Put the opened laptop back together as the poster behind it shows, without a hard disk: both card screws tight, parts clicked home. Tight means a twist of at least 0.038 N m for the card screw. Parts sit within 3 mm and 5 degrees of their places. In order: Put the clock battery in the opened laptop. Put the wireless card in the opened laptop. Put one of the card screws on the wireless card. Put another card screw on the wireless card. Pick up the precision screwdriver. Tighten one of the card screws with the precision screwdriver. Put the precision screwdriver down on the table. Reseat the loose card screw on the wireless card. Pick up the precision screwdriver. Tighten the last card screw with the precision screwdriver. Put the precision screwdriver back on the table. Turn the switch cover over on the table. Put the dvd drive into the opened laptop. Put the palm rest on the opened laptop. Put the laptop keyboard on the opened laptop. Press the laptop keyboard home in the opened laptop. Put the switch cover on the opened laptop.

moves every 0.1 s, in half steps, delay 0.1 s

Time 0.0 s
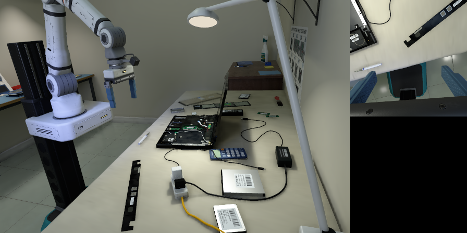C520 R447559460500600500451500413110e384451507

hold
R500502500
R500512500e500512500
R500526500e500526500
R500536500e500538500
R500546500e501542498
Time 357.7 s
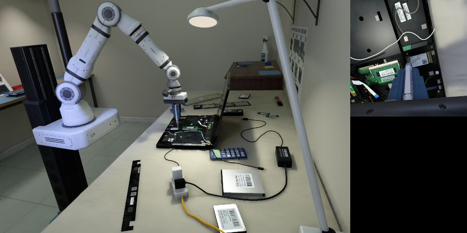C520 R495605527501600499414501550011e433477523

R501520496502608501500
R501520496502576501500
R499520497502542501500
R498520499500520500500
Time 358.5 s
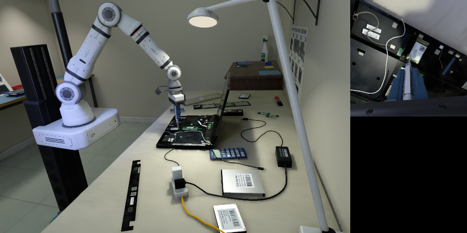C520 R495605526501600499469501595011e434477523

R498520499
hold
hold
R498512499
R498504499
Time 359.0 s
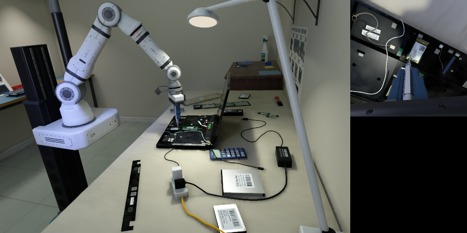C520 R495605526501600500471500596011e434477523

R496486500499500502500
R495470502499494504500
R491464507495480507500
R485472511493464512500
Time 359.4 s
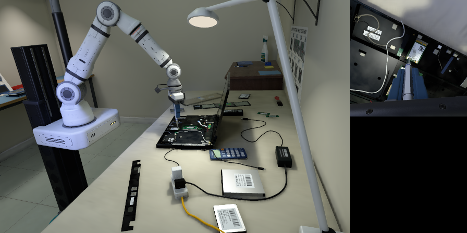C520 R495602526500600500469500595011e431475523

R482482514490446520500
R479492516488434525500
R479498516488430527500
R477502515488430527500
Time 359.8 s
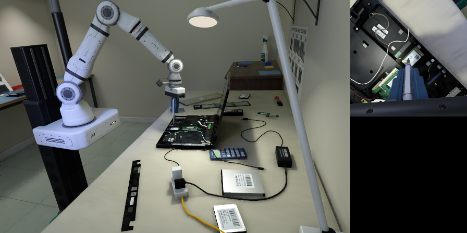C520 R491597529488599491437500577011e431475527

R478502513489430528500
R481502512491432531500
R482502513490432533500
R482502513490432533500
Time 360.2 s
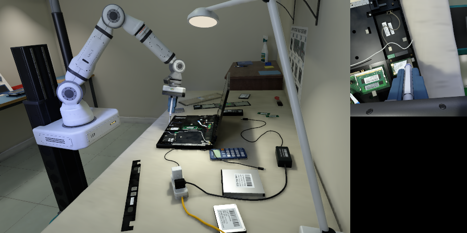C520 R486598532477594473408487536011e435479533

R480502514489434534500
R482502513491436535500
R482504513490436537500
R482502513490436539500
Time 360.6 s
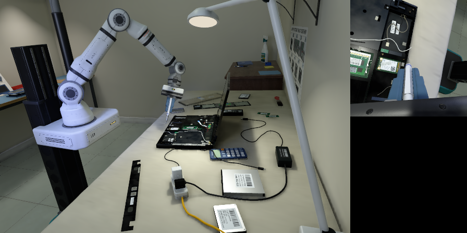C520 R483598535472584454407464490011e437483541

R484502513488438538500
R486504514488440538500
R486504514487440540500
R486504514486440542500
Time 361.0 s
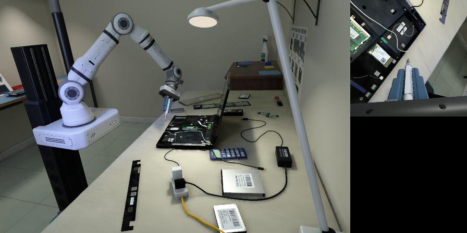C520 R480599537476572435434438456011e438487550

R486504514484442543500
R488506515481444544500
R488506515481444544500
R487506517479444545500
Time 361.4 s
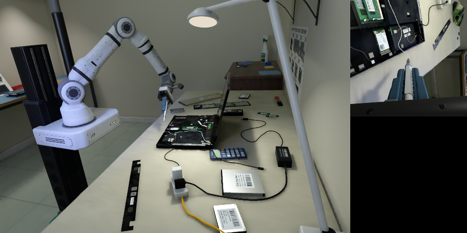C520 R477600541487557419480418446011e438491559

R489504517477444545500
R488508519474446546500
R488508519472448547500
R488510519469448548500
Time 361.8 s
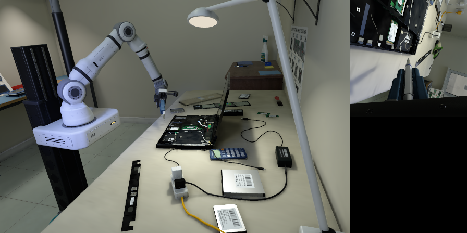C520 R474601545509539408536413466011e435497572

R490510522467450547500
R490510522466450545500
R492512522462452543500
R491514524460452543500
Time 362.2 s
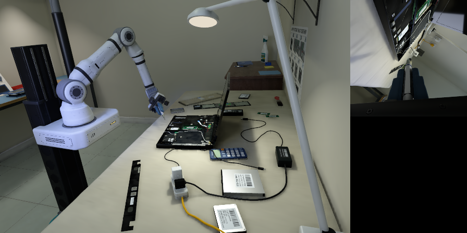C520 R472603549533523409570429507011e431503582

R490516526458454542500
R488518525455456539500
R488522525454458536500
R489526528453458534500
